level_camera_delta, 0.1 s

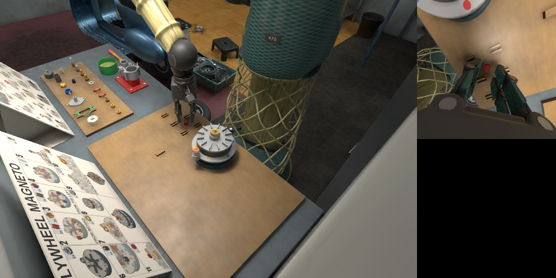R -63 597 661, 0 100 0, -100 0 -3, 31. Base. Camera 655, 2 74 67, 100 -3 0

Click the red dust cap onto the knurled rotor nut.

R499506499 B500500500
